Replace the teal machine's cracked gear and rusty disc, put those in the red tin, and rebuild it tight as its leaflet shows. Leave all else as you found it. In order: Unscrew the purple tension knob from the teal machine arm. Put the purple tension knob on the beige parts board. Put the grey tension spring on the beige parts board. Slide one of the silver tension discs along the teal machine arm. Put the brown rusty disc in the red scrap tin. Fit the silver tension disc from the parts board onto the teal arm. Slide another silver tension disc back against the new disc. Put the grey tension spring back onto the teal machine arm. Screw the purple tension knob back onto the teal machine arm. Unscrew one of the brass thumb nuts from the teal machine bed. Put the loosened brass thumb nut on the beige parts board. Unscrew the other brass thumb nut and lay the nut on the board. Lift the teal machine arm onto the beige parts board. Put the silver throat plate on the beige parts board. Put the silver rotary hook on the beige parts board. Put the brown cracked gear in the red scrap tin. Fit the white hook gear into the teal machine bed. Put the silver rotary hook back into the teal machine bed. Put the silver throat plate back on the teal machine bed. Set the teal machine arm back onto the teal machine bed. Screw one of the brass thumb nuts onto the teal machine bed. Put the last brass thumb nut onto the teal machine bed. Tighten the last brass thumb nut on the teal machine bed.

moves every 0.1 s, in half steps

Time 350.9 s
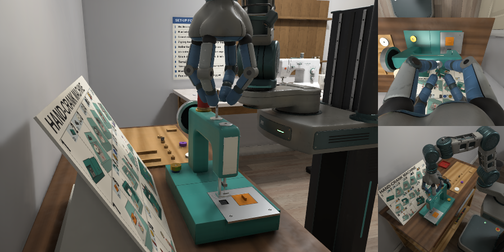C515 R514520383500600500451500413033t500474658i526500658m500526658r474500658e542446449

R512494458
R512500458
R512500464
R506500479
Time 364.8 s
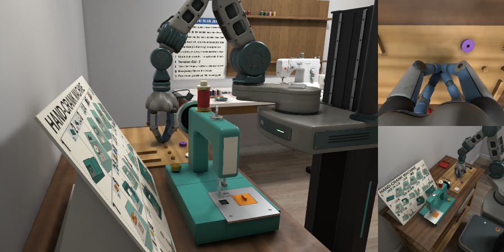C515 R477573490500600500451500413007t500487658i513500658m500513658r486500657e520450498

R500454500
R500426497
R501410489
R502414462
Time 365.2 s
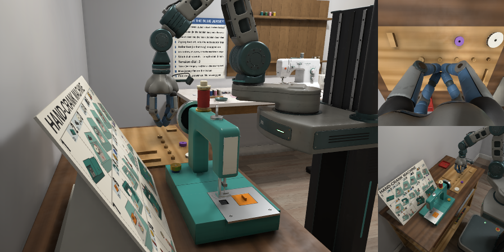C515 R477559489499600500451500413007t500487658i513500658m500513658r486500657e530445499

R503430435
R503442414
R504446402
R506448398
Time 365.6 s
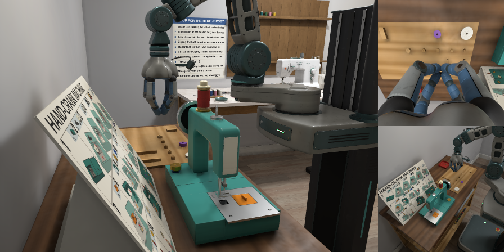C515 R478544470500600500451500413007t500487658i513500658m500513658r486500657e536443493

R506448398
R504448400e497502466
R504450400
R504450400
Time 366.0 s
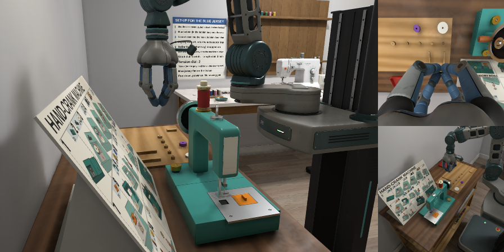C515 R479533449500600500451500413007t500487658i513500658m500513658r486500657e537443485

R504448400
R504448400
R505450401
R505450401
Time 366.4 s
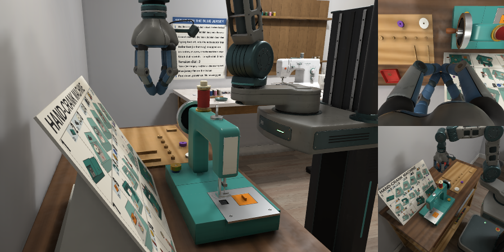C515 R480522427500600500451500413007t500487658i513500658m500513658r486500657e534444474

R507452400
R517458402
R528464403
R543470406
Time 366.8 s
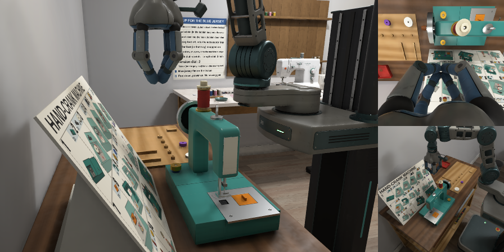C515 R484513406500600500451500413007t500487658i513500658m500513658r486500657e533446461

R555478407
R561484411
R567488418
R579496441
